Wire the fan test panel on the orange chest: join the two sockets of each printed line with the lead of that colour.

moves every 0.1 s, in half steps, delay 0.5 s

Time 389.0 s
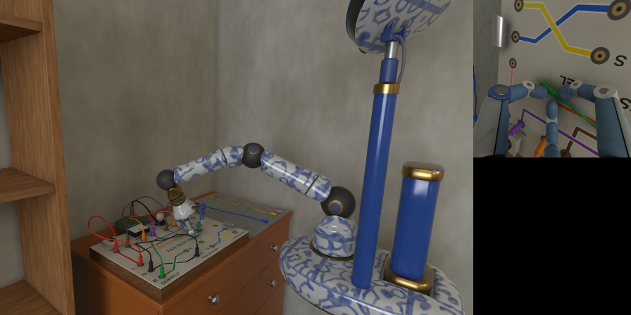C511 R465624509538588528429548448018t500483633i515509632m485508633e517546503

Ri496498500m504498500
Ri499500500m501500500
Rt500498501
Rt500501500i497498497m504498497
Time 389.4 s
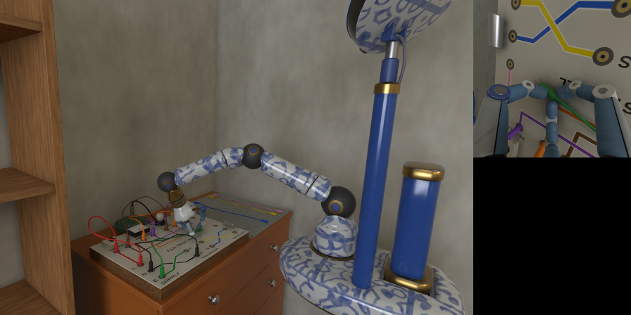C511 R465625509538588528429548448015t500483631i513507632m487507632e517547504

Ri495497496m506497496
Rt500503500i495498497
hold
Ri494497496m506497496
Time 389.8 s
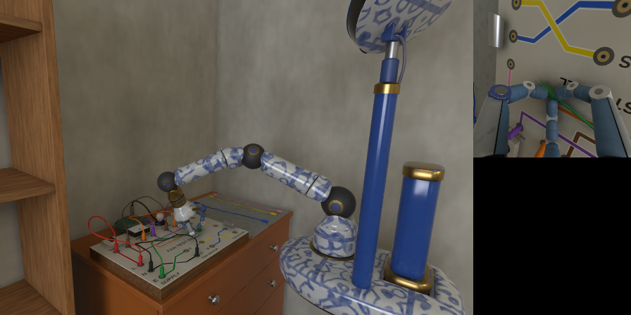C511 R465625509538588529429548448012t500484631i511506633m489506633e517547504

Rt500504499i493497496m507497496
hold
R500496500
R500472500499500502500
R500452491495500506500t500502501i494498496m507498496
R498446477486498515500t500502500i493497496m507498496
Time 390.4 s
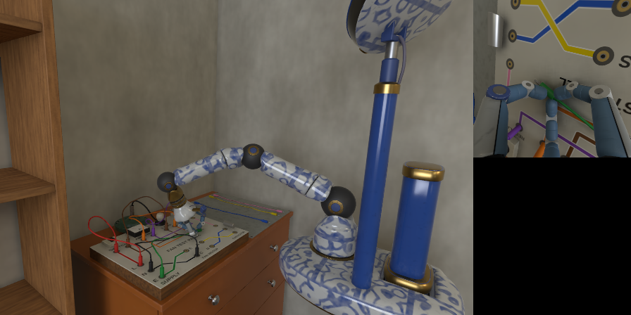C511 R465625509538588529429548448012t500483631i511505632m489505632e517547504

R496448471479496521500
R496452467476496522500t500503500m507497496
R495456464475498524500
R495456464476498526500t500502500i492497495m508497495
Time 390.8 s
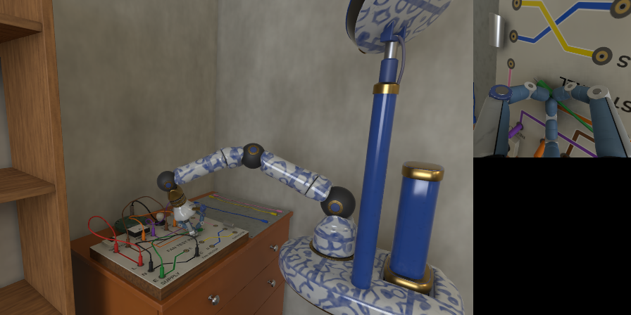C511 R465623509538588528429547448006t500486629i509504631m491504631e518545504

R499462469476496526500t500502500e551466533
R502470468475496526500
R504480469475496526500
R507486470476496526500t500502499m509497494
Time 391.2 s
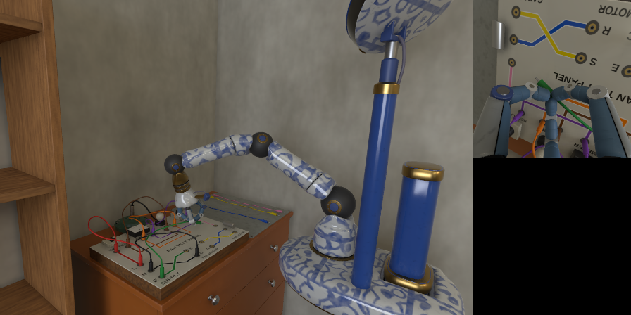C511 R464612502524596517425529441005t500488630i509504632m491503632e526534508

R508490473476496526500
R510492474476496526500
R511494472476496526500
R509494471476496526500i491497495
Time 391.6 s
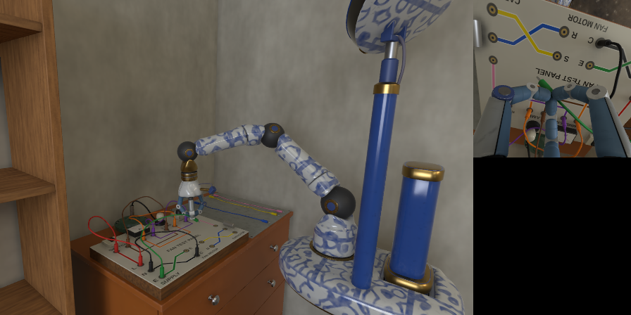C511 R463604494504600500423503436004t500489630i509504632m491503633e537526514

R508494473476496526500
R508496473476496526500
R505504476476498526500t500501500
R501514479476498526500m509498494
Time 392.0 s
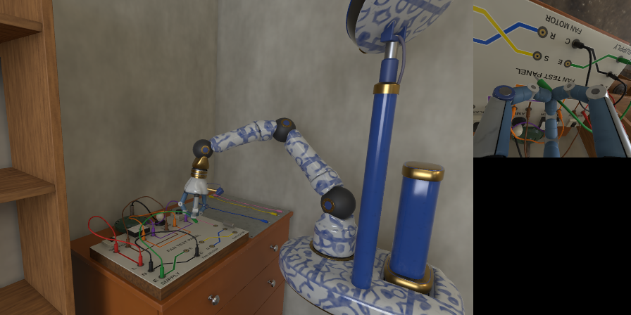C511 R464602487485597483427478435002t500490629i509503632m492503632e549522520

R493528481477498525500
R485542480479500521500
R481546480484500515500
R482542482492500507500
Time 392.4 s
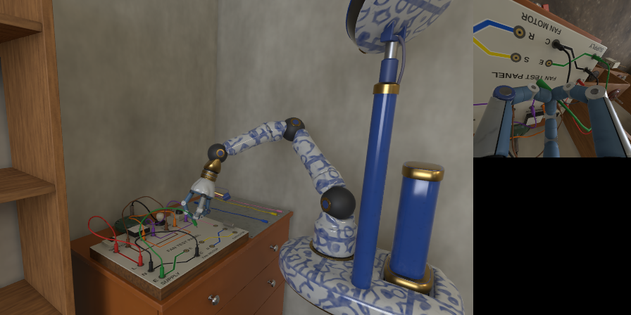C511 R465600481467588467436453439002t500490629i508502633m491502632e559522528

R488528488496500503500
R494512493
hold
hold
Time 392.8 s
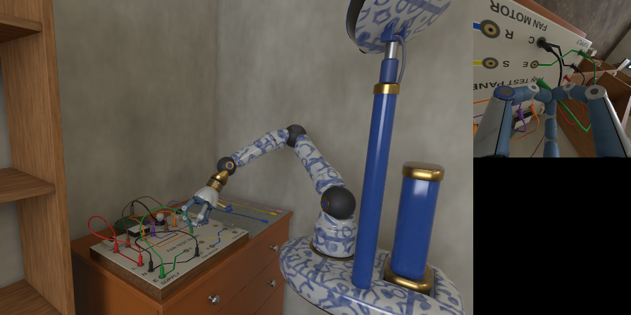C511 R463606476452574453447433448002t500491629i508502633m491502633e562530536

hold
hold
hold
R502506501
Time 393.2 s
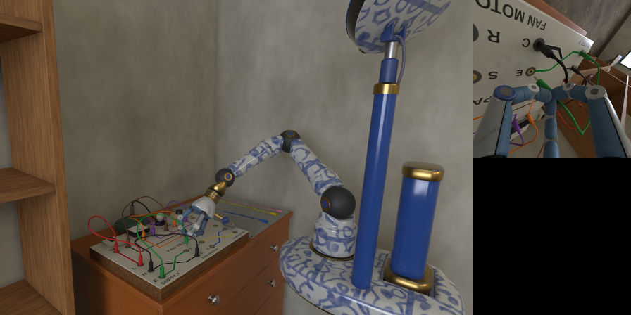C511 R460612472449570450450429451002t500491629i508502633m491502633e557535538

R504512500
R504514500
R501512498
R495512497502500501500
R489512499
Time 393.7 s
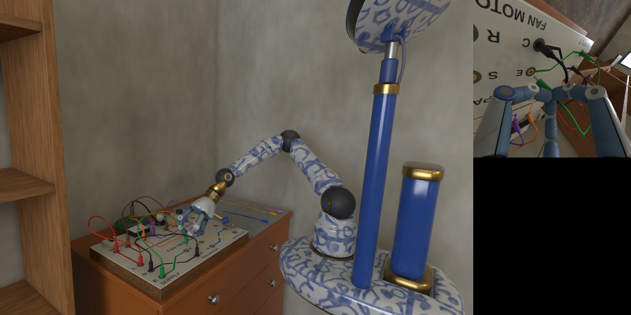C511 R460612472449570450450429451002t500491629i508502633m491502633e557535538

R492510498
R498506499t500501500
R500504500
R499504502
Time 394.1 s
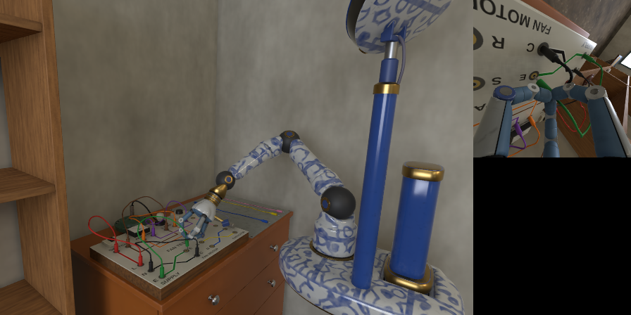C511 R461615472449570450450429451002t500491629i508502633m491502633e557536538

Ri491497494
hold
Rt500502500i490496493m511496493
R505504504t500505498i486494489m515494489
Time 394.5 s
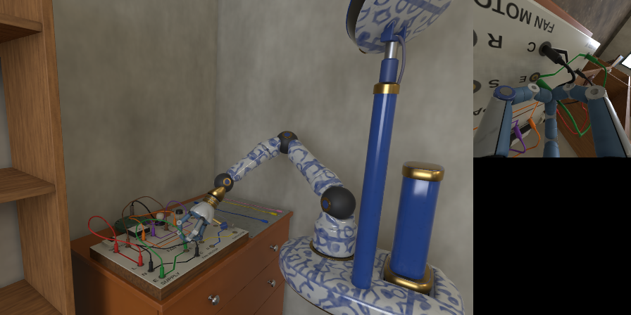C511 R459617472449570450450429450002t500491629i508503633m491502633e555536537

R508506506497502501500
R506512505t500505497i485493488m516493488
R502518501500500500500
R503522499t500505497
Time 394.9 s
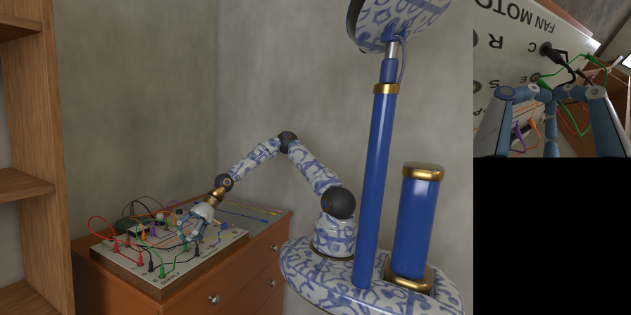C511 R459617472449570450450429450002t500491629i508503633m491503633e555536537

R502524501
R500520500
R498516499
hold
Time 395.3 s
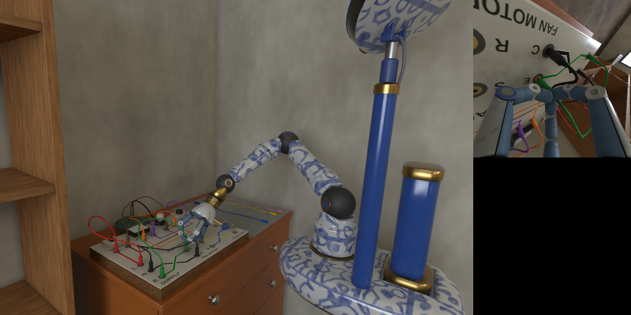C511 R460618473448570450450428451001t500492629i508503633m491503633e556537538

hold
R498506499i485491489
R498500499t500500499i490495493m510495493
R502494501t500494502i500500497m500501497
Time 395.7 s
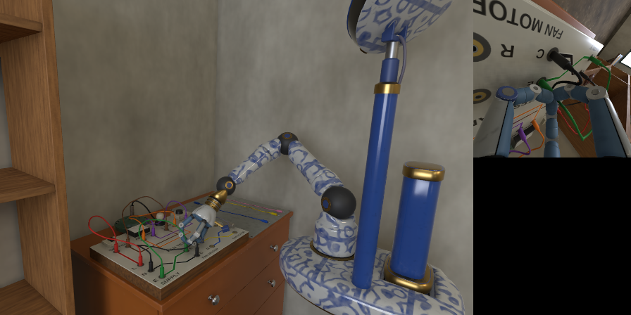C511 R460620473448569450451428451001t500493629i508504633m492504633e555538538

R507488508t500491504i506504500m494505500
R516476517t500492503i507506500m493506500e530502516
R526464524i507505501m494505501
R536446535i503502501m498502501
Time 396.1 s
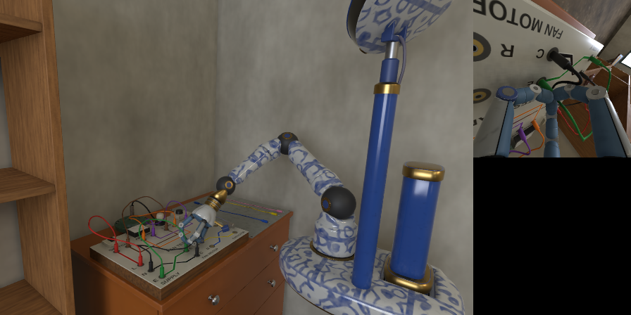C511 R460619473448570450450428451001t500493629i508504633m492503633e555537538

R545434546499500497500
R545436550500502487500
R539450549501504474500
R532464544500506467500
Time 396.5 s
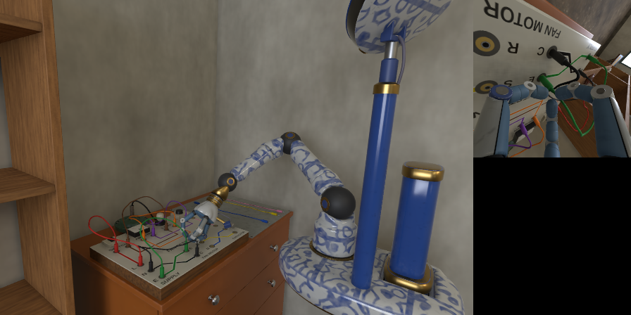C511 R463616476448570450450428451015t500484632i513508632m486507632e559537540

R530472543501506465500
R534480549501510465500
R541488559498514466500
R549496570498518468500
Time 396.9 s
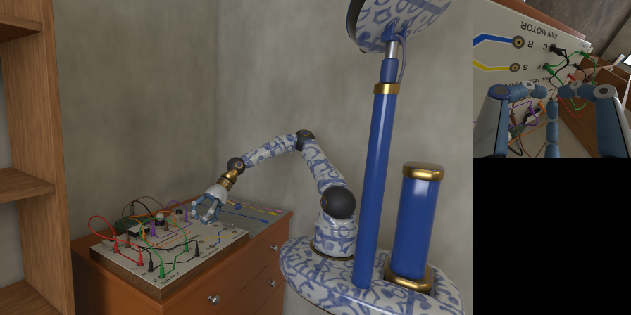C511 R473603485453573452445432452018t500483632i515509633m485509633e574535543

R553500579499520469500
R557502580499522469500e526492497
R557502580499522469500e523494498
R557502580500522471500e519492493
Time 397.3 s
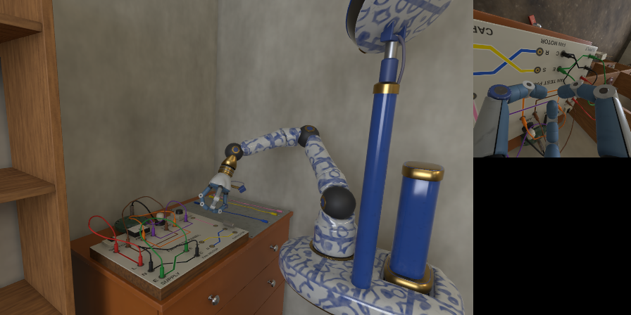C511 R481597496469584454426449456018t500483632i515509633m485509633e577529540

R555502579503524470500e515490492
R557504580503524470500
R556504582503522470500
R557502580503524470500
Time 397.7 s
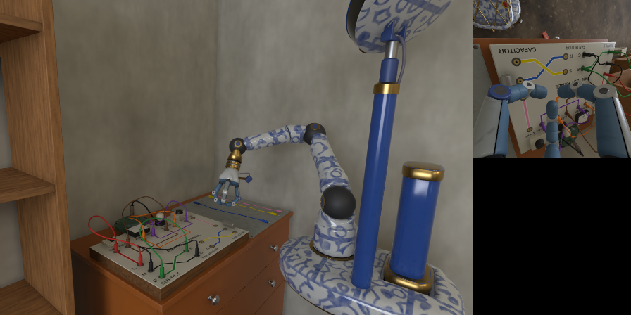C511 R493597513482588457411467470018t500483632i515509633m486509633e583527539

R555502579505524471500
R557504580507522470500
R557504580507524470500e493506506
R557502580509524471500e492510507
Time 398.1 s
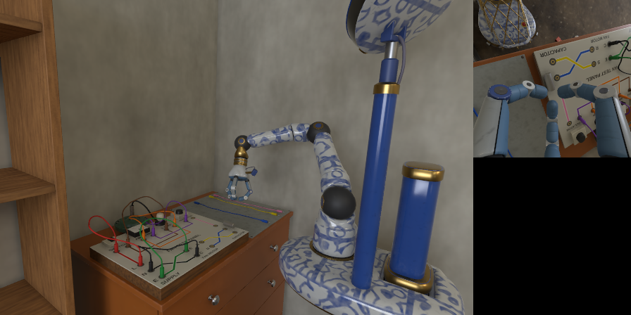C511 R506598530494591460402487486018t500483632i515509633m486509633e587525538

R556504582508524473500e488510507
R554504581511524472500e485512508
R557506580511522472500e483516512
R555514579513522473500e482522514
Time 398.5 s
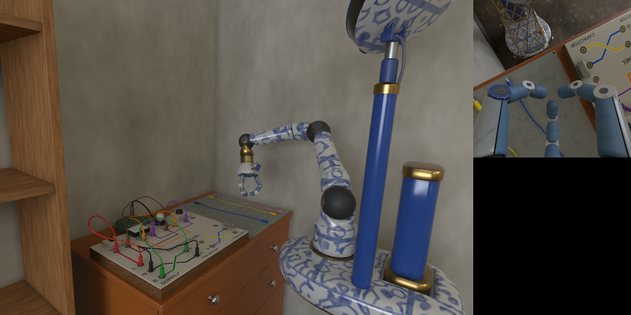C511 R519598548506593463400508504018t500483632i515509633m486509633e587524537

R552526576513522473500e480528519
R545552564512520475500
R537578553513518477500
R529588545512516479500
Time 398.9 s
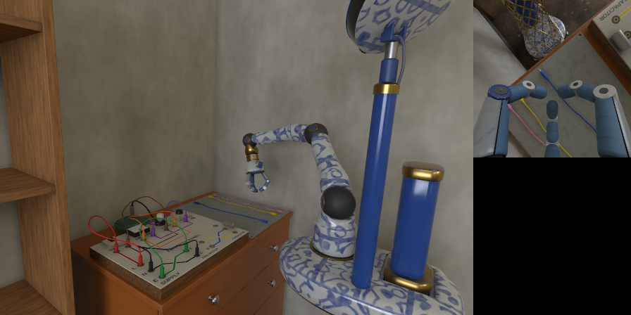C511 R532599565518592466407527523018t500483632i515509633m486509633e585527539

R525588536510512483500
R518568526509508486500
R512544517508504493500
R506522507504502495500
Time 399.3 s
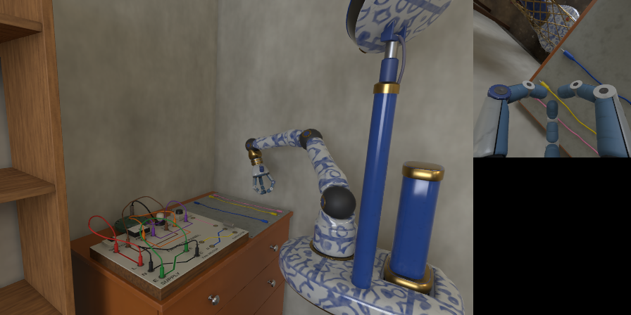C511 R543607580530590469418541540018t500483632i515509633m486509633e582533544

hold
R499502502502500501500
R500500500e508502502
hold
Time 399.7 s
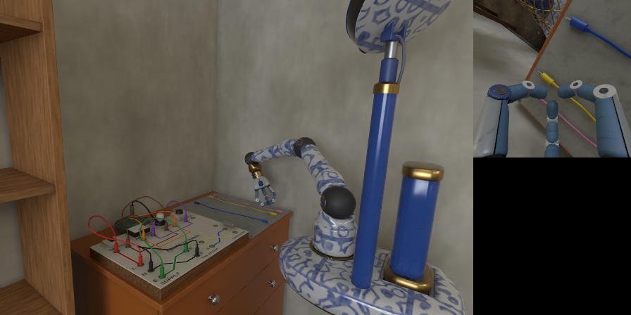C511 R548623588538588472427547550018t500483632i515509633m486509633e577543548

hold
R511512492
R520524485
R523532484500502500500
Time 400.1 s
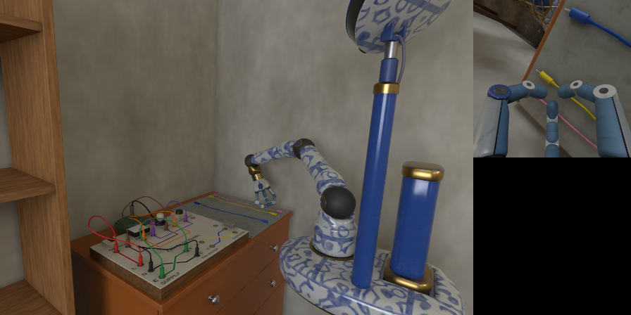C511 R549625588539588473428547551018t500483632i515509633m486509633e577544549

R517536488
R510532494
R504522497
R501512498
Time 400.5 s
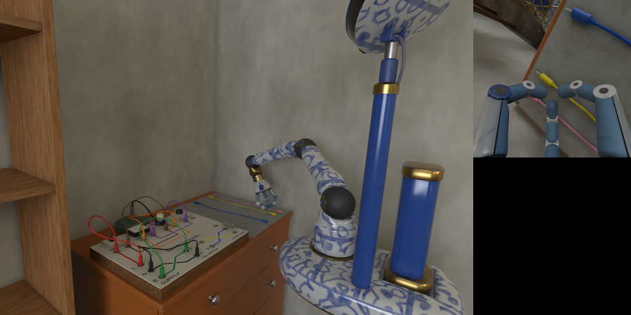C511 R550627587539588473428547551018t500483632i515509633m486509633e578544549

Rt500504501i496498500m504498500
R500510500498500499500
R500510500i496498500m504498500
Ri496498500m504498500
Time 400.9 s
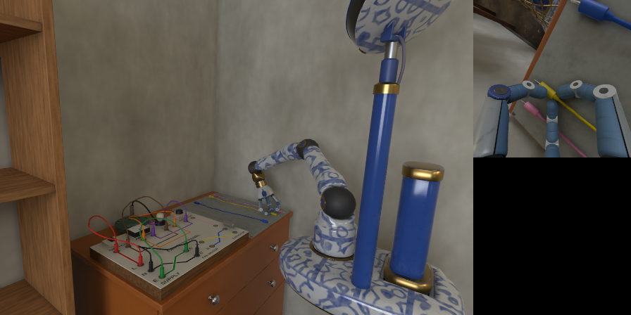C511 R553634585538588473428547551018t500483632i515508632m486508633e581545550

Ri496498500m500501500
Rt500499501i499500500m501500499
Rt500501500i497499498m504498498
Rt500503499i495497496m506496496
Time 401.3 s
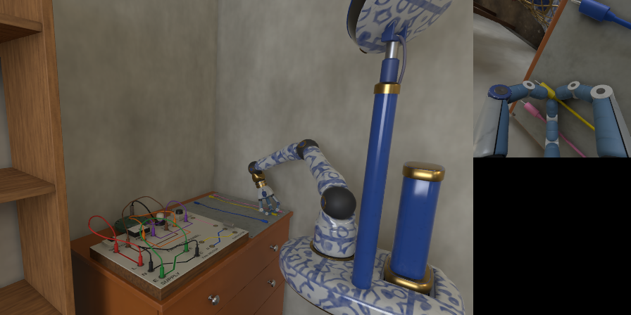C511 R554634585539588473428548551012t500484631i512507632m489506633e581545550

hold
Rt500504499m506497496
Ri494497496m507497496
Rt500503500i493497495m507497495
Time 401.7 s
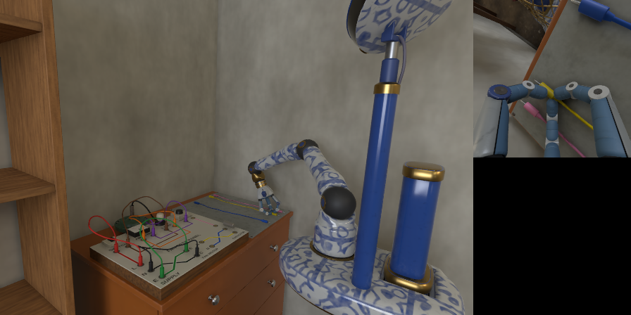C511 R554634585539588472428548551011t500483632i510506633m489506633e581545550

hold
hold
hold
hold
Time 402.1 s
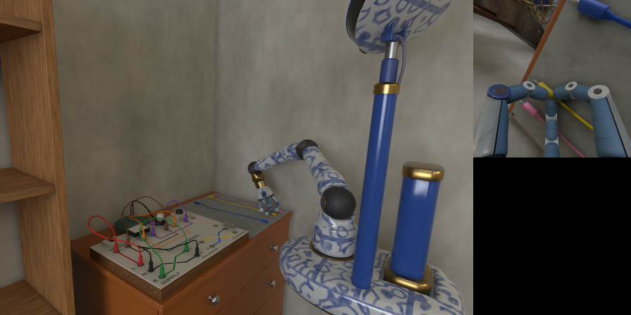C511 R553634585539588473428547551009t500485629i510505632m490505632e581546550

hold
hold
hold
hold
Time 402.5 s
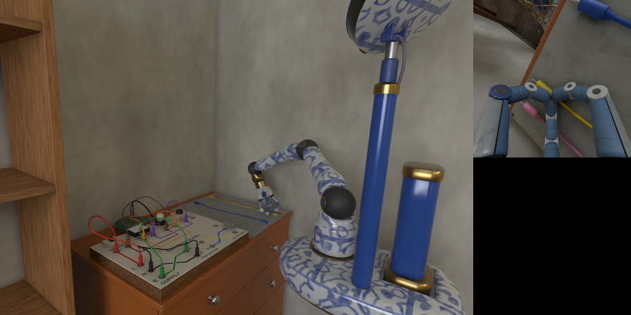C511 R553634585539588473428547551005t500488627i509503631m491503631e581546550

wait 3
R500474500502500501500
R501440498503500504500e517462484
R504406495512500512500t500501501i494498496m507498496e538430467
R505386494520498518500e553404445
R509374491525498523500e557394427
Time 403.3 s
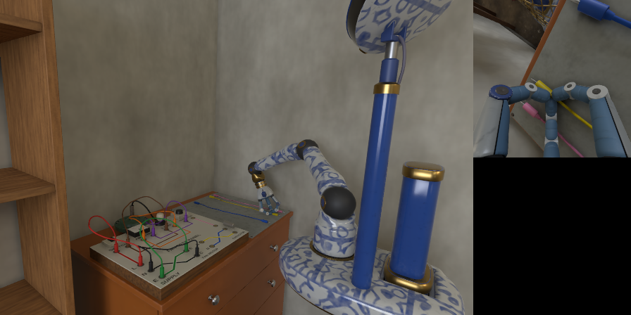C511 R553634585539588473428547551005t500488627i509503631m491503631e581546550

R509372491526498524500t500502500i493498496m507497496e556400414
R509372491526498525500e549412406
R509374491526498525500e541422400
R509374491526498525500i492497495m508497495e532430396
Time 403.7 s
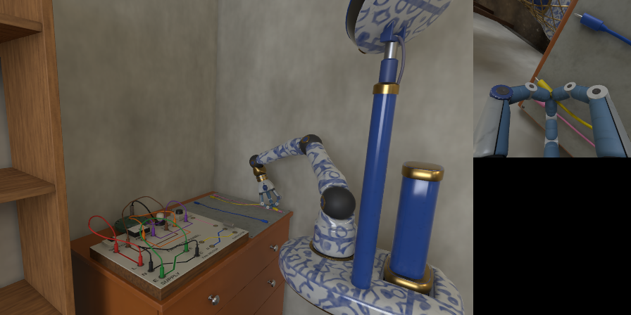C511 R554623585535591477426542553005t500488629i509503631m491504631e585537546

R508374493526498525500t500501501e520440392
R501378498528498525500e508452400
R486386507528500525500
R461406526526498525500t500501500m509498495
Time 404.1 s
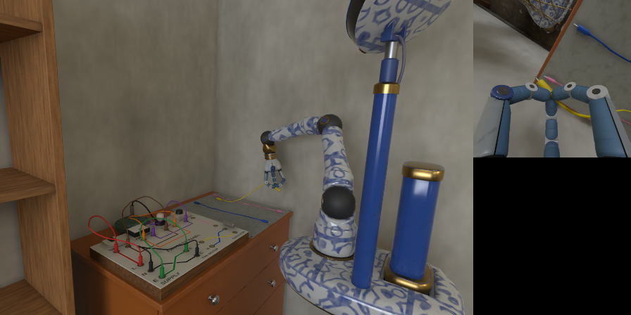C511 R555595583518598497420517558004t500489629i509503632m491503632e597515527

R439430544525498523500i491498495
R427456556522498519500
R420474557518498518500t500501500m509497495
R417484558516500517500
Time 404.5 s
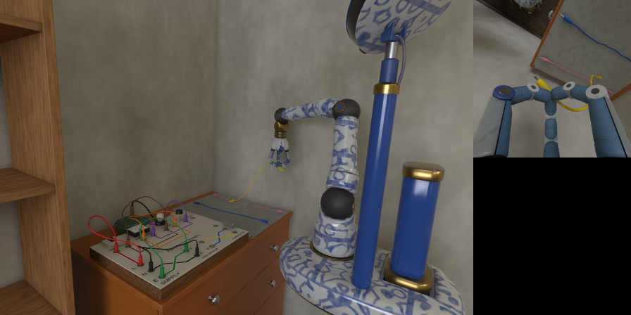C511 R555568582499598518418489557002t500490629i509502632m492502632e601501504

R419488559515500514500e481526559
R419484554515498514500t500502500m509497494e476526555
R423476545515498514500e470522544
R444450511512500508500i490497494e472506513
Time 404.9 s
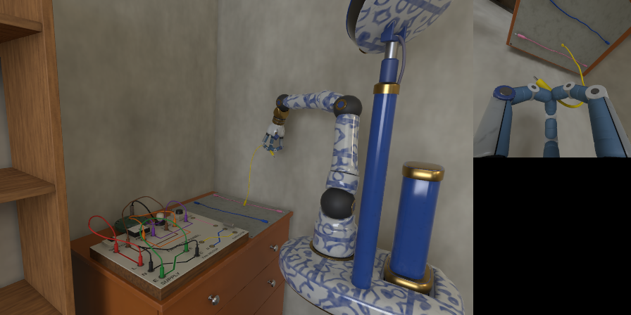C511 R543551591483592536421466551002t500491629i509502633m492502632e599500502

R467424476e477492489
R480412457m510497494
R482414454499500502500
R477424441496500500500t500502499
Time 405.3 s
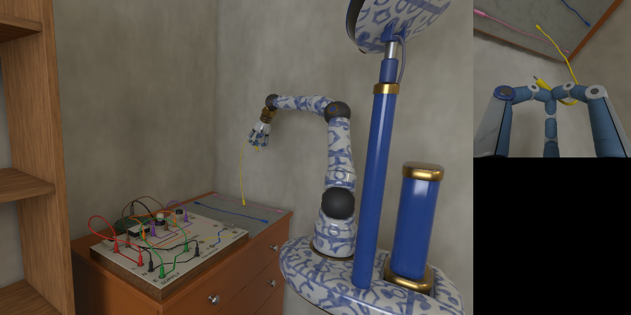C511 R525547603473585546425452546002t500491630i509502633m492502633e595505514

R473438423492500498500
R467462402487498498500
R462486389482498496500
R460496384479498497500e485490475
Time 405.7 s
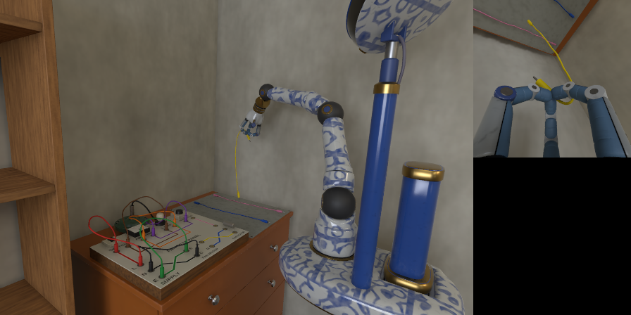C511 R517532601470581550427447543001t500491630i508502633m492502633e589505514

R457498382478496496500
R460498384478496496500
R458498383478498496500
R459498381478498496500
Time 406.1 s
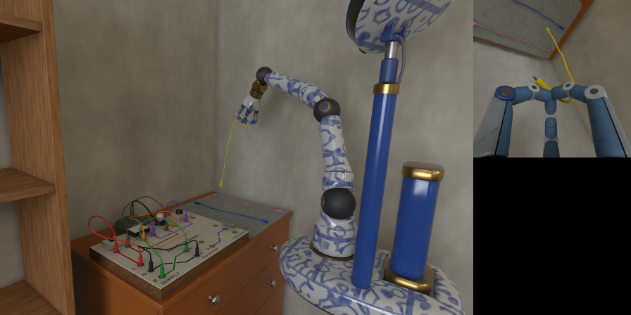C511 R510518584470584545427449546001t500491630i509502633m492502633e584502508

R458500383479496497500
R459508385481498498500e480500491
R461518391484498497500e485498490
R467536402488498497500e498492477
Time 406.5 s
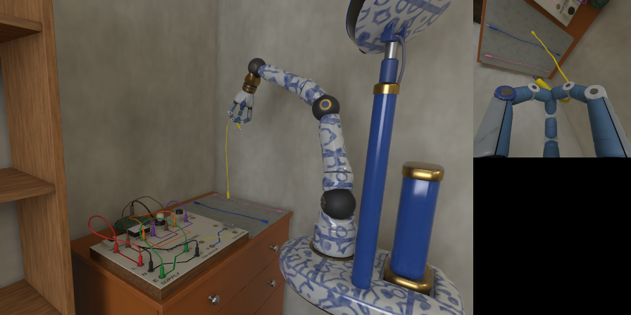C511 R501518558471591531425459551001t500491630i509502633m492502633e580500502

R471552413494498499500e509490467
R473566427495492502500
R470578446494484504500
R472584471493472506500
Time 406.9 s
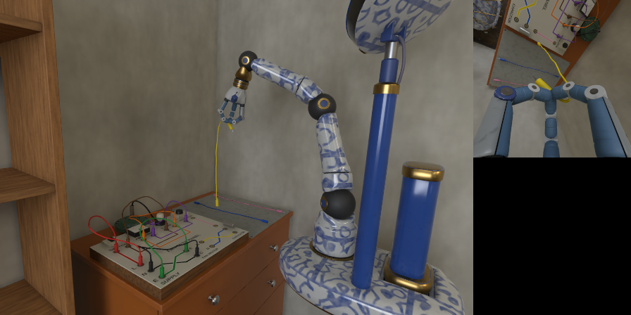C511 R492518531473595518423468555001t500491630i509502633m492502633e576499498

R475584492492462507500
R478580500491458509500e511510547
R480576499493458510500e510514558
R487572494494460513500e514516553
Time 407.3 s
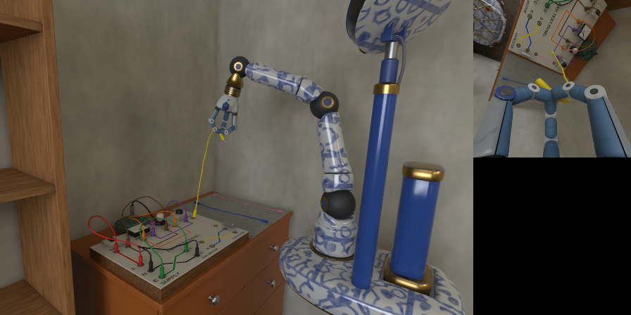C511 R485529512474596512421472555001t500491630i509502633m492502633e576497492

R495568487494460513500
R500564487495460515500
R501560485495460515500
R501558483497460516500
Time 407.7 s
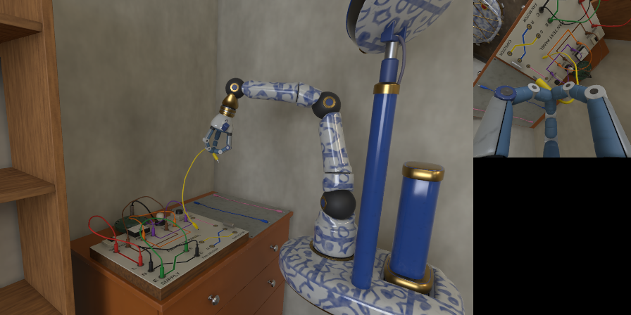C511 R479547507469595499411471534001t500491630i509502633m492502633e578498496

R501560483496462518500
R501560483497464521500
R501560485499464521500
R501560483499464521500
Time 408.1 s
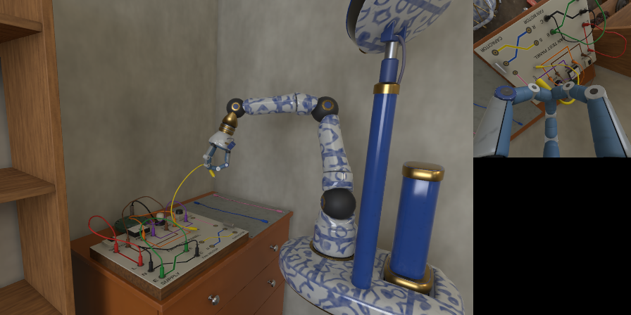C511 R477562505462591485407463507001t500491630i509502633m492502633e582502507

R500562482498464523500
R497570479500466524500
R493580477500470524500
R486588473501476521500
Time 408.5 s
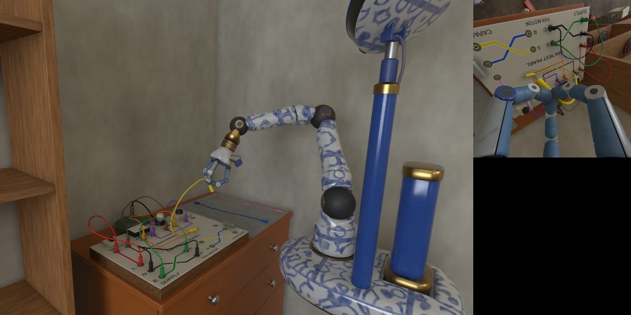C511 R477575501457585471415451482001t500491630i509502633m492502633e584509521

R481590471501482516500
R482574474501488512500
R486556482501492507500
R493530492
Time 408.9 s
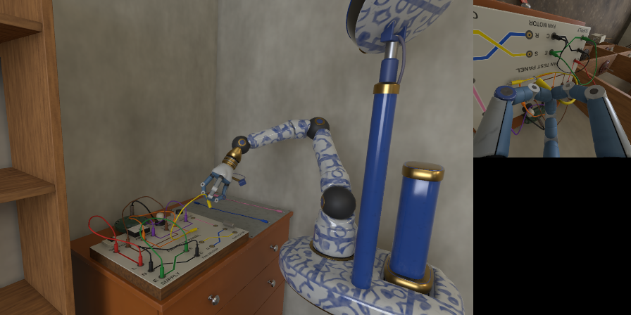C511 R477590496452577458433437461001t500491630i509502633m492502633e584522535

hold
hold
R500500500500500500500
R500500500
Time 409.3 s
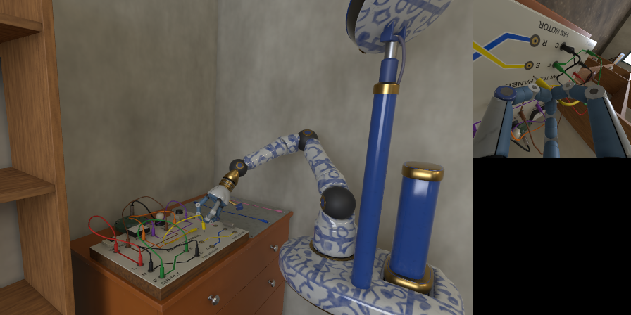C511 R473608490450571451448429452001t500491630i509502633m492502633e576535544

hold
R502500501
R503510499
R503518499
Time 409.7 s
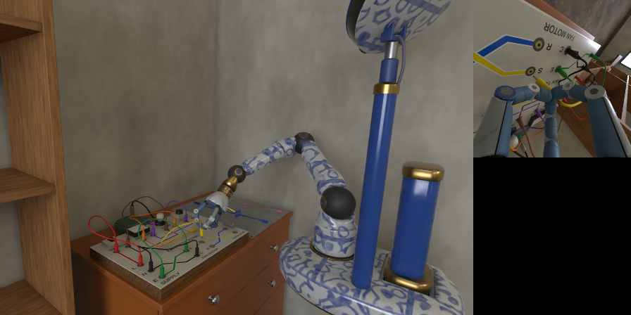C511 R472612489449570450450429451001t500491630i509502633m492502633e574537545

R495518497
R488512497
R492510498
R498506499
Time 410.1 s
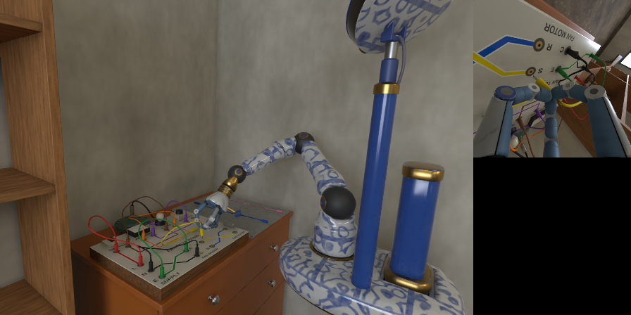C511 R472612489449570450450429451001t500491630i509502633m492502633e574537545

hold
R500502500t500502499
hold
hold
